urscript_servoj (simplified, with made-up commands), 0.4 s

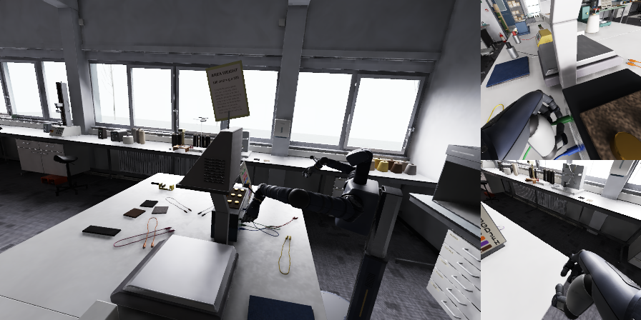R joints 137 88 -115 131 -108 83 -77, 458 -360 223, 31 37 -88, 64 -76 -10, 7, tips 18 32 107, 18 63 108, 7 44 74, -10 40 66, -22 39 60. L joints 116 51 -126 94 -110 93 -17, 583 434 123, 44 10 -89, 39 -92 9, 1, tips 15 -35 106, 19 -58 108, 7 -45 63, -10 -43 56, -22 -42 51. Torso joints 722. Base. Camera 58 1349 761, 51 -82 -25, -84 -54 7
right: servoj([2.3958, 1.5351, -2.0094, 2.2798, -1.8890, 1.4543, -1.3520])
right: rq_move(238)
right: set_thumb([0.018, 0.032, 0.107])
right: set_index([0.018, 0.063, 0.108])
right: set_middle([0.007, 0.044, 0.074])
right: set_ring([-0.010, 0.040, 0.066])
right: set_little([-0.022, 0.039, 0.060])
left: servoj([2.0286, 0.8943, -2.2016, 1.6451, -1.9208, 1.6256, -0.2972])
left: rq_move(252)
left: set_thumb([0.015, -0.035, 0.106])
left: set_index([0.019, -0.058, 0.108])
left: set_middle([0.007, -0.045, 0.063])
left: set_ring([-0.010, -0.043, 0.056])
left: set_little([-0.022, -0.042, 0.051])
set_torso([0.722])
set_base([0.000, 0.000, 0.0000])

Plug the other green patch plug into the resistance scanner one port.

right: servoj([2.3976, 1.5390, -2.0076, 2.2828, -1.8883, 1.4569, -1.3533])
right: rq_move(237)
right: set_index([0.018, 0.064, 0.108])
right: set_little([-0.021, 0.039, 0.060])
left: servoj([2.0792, 0.9478, -2.1946, 1.7877, -1.9163, 1.6964, -0.2391])
left: rq_move(234)
left: set_thumb([0.015, -0.030, 0.106])
left: set_index([0.018, -0.062, 0.109])
left: set_middle([0.007, -0.045, 0.062])
left: set_little([-0.021, -0.042, 0.051])
set_base([0.000, 0.000, -0.0002])
